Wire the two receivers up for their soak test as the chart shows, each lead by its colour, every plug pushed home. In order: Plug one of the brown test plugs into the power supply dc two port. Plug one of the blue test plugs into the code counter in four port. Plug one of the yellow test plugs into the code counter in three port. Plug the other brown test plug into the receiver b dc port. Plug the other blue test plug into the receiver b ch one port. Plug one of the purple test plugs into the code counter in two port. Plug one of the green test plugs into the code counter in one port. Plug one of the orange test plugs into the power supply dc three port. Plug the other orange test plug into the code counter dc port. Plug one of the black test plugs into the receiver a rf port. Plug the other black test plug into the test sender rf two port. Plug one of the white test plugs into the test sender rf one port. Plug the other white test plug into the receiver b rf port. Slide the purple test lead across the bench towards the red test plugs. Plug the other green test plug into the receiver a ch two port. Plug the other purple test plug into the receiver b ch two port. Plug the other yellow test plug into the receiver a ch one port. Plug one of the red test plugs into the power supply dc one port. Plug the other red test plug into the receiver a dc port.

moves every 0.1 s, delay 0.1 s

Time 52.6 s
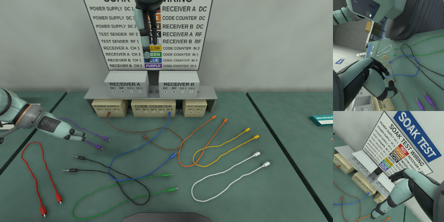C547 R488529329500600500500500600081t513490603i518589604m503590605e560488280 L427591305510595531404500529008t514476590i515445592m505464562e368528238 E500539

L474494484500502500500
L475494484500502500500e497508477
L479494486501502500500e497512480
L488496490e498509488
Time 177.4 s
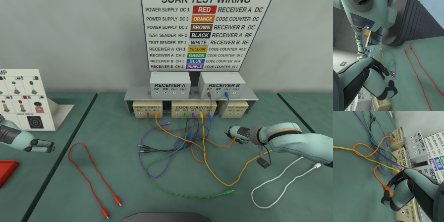C547 R567617319522595523426501567002t514529590i516547592m505538553e631557250 L410588295512594532406500534008t515475590i514445592m505464562e371517227 E500539

R453485488497485502500
R452487495498484502500
R452490505497484502500
R454494515497485502500
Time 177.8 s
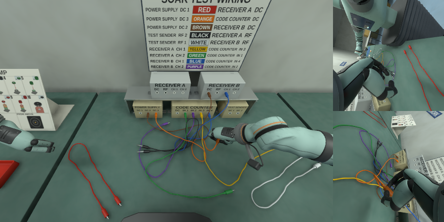C547 R548611314515596524414501551002t514529590i515547592m505538553e626562261 L410588295512594532406500534008t515475590i514445592m505464562e371517227 E500539

R457497524498485502500
R460499529498485502500
R462501531497485501500
R464504532498485501500
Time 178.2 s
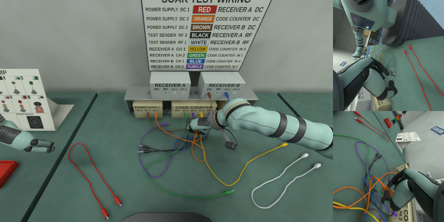C547 R528610322507597522404501529002t514529590i515547592m505538553e612569279 L410588295512594532406500534008t515475590i514445592m505464562e371517226 E500539

R469508532498486501500
R476513532498487501500
R487522530499491501500
R498529527500496501500
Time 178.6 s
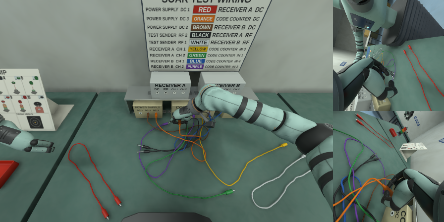C547 R511614338502598517400501504002t514529590i515547592m505538553e595573292 L410588295512594532406500534008t515475590i514445592m505464562e372517226 E500539

R505529523501499501500
R508525519
R507516515
R506508512
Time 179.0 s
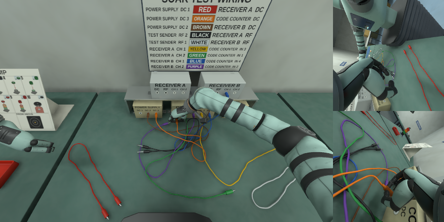C547 R511626349500599517400500499002t514529590i515547592m505538553e586579293 L410588295512594532406500534008t515475590i514445592m505464562e372517226 E500539

R504503508
Ri505480485
R502499500
hold
